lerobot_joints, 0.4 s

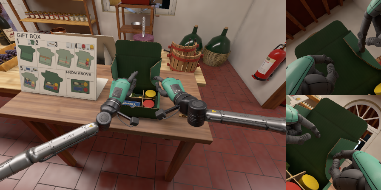R joints 64 67 -83 124 -17 -49 95, 559 -176 106, 63 10 -77, 76 10 64, 0, tips 32 78 95, 27 109 122, 5 40 64, -10 38 58, -22 38 55. L joints 54 29 -74 94 -59 -35 110, 613 -53 107, 76 -41 -50, -44 23 -87, 0, tips 33 -78 94, 29 -110 121, 5 -40 64, -10 -37 59, -22 -37 54. Torso joints 229. Base. Head -10 35. Camera 148 -16 484, 72 -14 -68, -17 -98 2
{"right_j1.pos": 64.4, "right_j2.pos": 66.8, "right_j3.pos": -82.7, "right_j4.pos": 124.0, "right_j5.pos": -17.5, "right_j6.pos": -49.5, "right_j7.pos": 95.2, "right_grip.pos": 0, "right_thumb_x.pos": 32.5, "right_thumb_y.pos": 78.4, "right_thumb_z.pos": 94.5, "right_index_x.pos": 27.4, "right_index_y.pos": 108.7, "right_index_z.pos": 121.9, "right_middle_x.pos": 5.4, "right_middle_y.pos": 40.3, "right_middle_z.pos": 63.8, "right_ring_x.pos": -10.2, "right_ring_y.pos": 37.9, "right_ring_z.pos": 58.2, "right_little_x.pos": -22.4, "right_little_y.pos": 37.7, "right_little_z.pos": 54.8, "left_j1.pos": 53.6, "left_j2.pos": 28.9, "left_j3.pos": -74.2, "left_j4.pos": 93.8, "left_j5.pos": -58.8, "left_j6.pos": -35.4, "left_j7.pos": 109.9, "left_grip.pos": 0, "left_thumb_x.pos": 33.1, "left_thumb_y.pos": -78.4, "left_thumb_z.pos": 94.4, "left_index_x.pos": 28.6, "left_index_y.pos": -109.7, "left_index_z.pos": 121.5, "left_middle_x.pos": 5.3, "left_middle_y.pos": -40.4, "left_middle_z.pos": 63.9, "left_ring_x.pos": -10.0, "left_ring_y.pos": -37.2, "left_ring_z.pos": 58.7, "left_little_x.pos": -22.0, "left_little_y.pos": -37.4, "left_little_z.pos": 54.5, "t1.pos": 228.5, "forward.pos": 0.0, "left.pos": 0.0, "turn_left.pos": 0.0, "pan.pos": -10.0, "tilt.pos": 35.1}

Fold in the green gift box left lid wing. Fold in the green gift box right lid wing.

{"right_j1.pos": 67.6, "right_j2.pos": 61.6, "right_j3.pos": -83.3, "right_j4.pos": 117.0, "right_j5.pos": -14.8, "right_j6.pos": -47.3, "right_j7.pos": 93.6, "right_grip.pos": 0, "right_thumb_x.pos": 33.2, "right_thumb_y.pos": 77.8, "right_thumb_z.pos": 94.9, "right_index_x.pos": 30.4, "right_index_y.pos": 110.7, "right_index_z.pos": 120.9, "right_middle_x.pos": 5.3, "right_middle_y.pos": 40.3, "right_middle_z.pos": 63.7, "right_ring_x.pos": -10.3, "right_ring_y.pos": 38.0, "right_ring_z.pos": 58.2, "right_little_x.pos": -21.7, "right_little_y.pos": 37.4, "right_little_z.pos": 54.9, "left_j1.pos": 53.6, "left_j2.pos": 28.9, "left_j3.pos": -74.2, "left_j4.pos": 93.8, "left_j5.pos": -58.9, "left_j6.pos": -35.4, "left_j7.pos": 110.0, "left_grip.pos": 0, "left_thumb_x.pos": 33.5, "left_thumb_y.pos": -78.6, "left_thumb_z.pos": 94.5, "left_index_x.pos": 28.5, "left_index_y.pos": -109.8, "left_index_z.pos": 121.4, "left_middle_x.pos": 5.3, "left_middle_y.pos": -40.5, "left_middle_z.pos": 63.8, "left_ring_x.pos": -10.1, "left_ring_y.pos": -37.3, "left_ring_z.pos": 58.7, "left_little_x.pos": -21.8, "left_little_y.pos": -37.2, "left_little_z.pos": 54.7, "t1.pos": 228.3, "forward.pos": 0.0, "left.pos": 0.1, "turn_left.pos": 0.0, "pan.pos": -9.9, "tilt.pos": 35.1}
